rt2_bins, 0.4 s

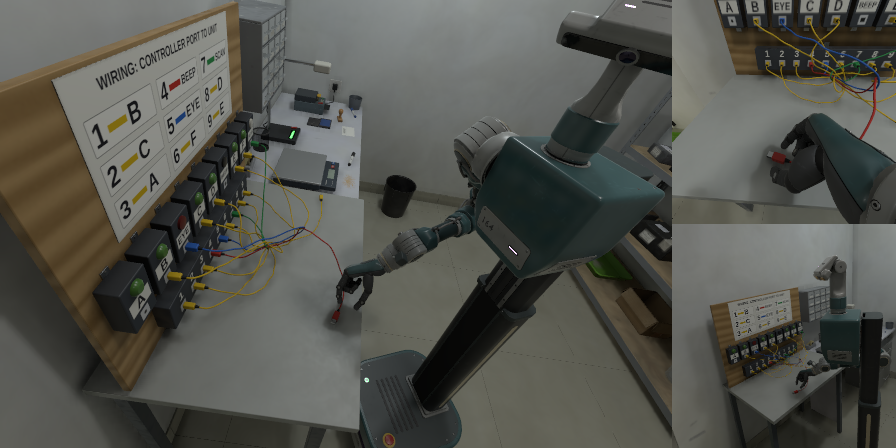R 318 -111 846, 36 48 -80, 81 -59 2, 18, tips 15 24 124, 15 70 125, 6 44 74, -10 40 66, -22 40 59. Base. Camera 610 337 1562, -32 -69 -65, -94 30 15

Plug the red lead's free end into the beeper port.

0 128 128 125 131 128 125 207 128 128 128 128 128 128 128 128 128 128 128 128 128 128 128 128 128 128
